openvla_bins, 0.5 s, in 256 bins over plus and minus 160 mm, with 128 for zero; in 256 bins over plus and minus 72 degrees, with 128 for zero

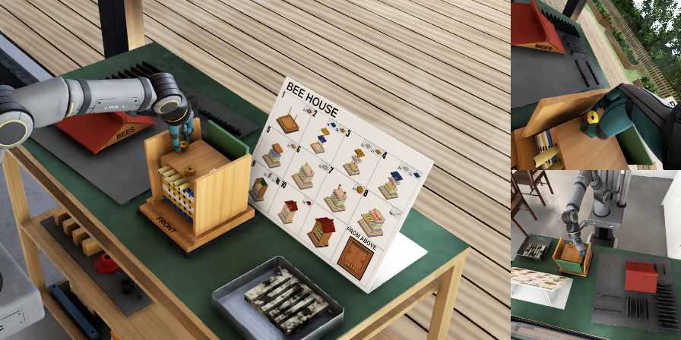R -160 -59 1663, -1 81 59, 32 -56 76, 16, tips 15 19 104, 13 59 105, 6 38 54. Base. Camera 1131, 1 -80 -60

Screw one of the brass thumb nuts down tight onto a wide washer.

129 128 127 128 108 112 38 127 130 128 128 125 128 127 128 132 128 128 128
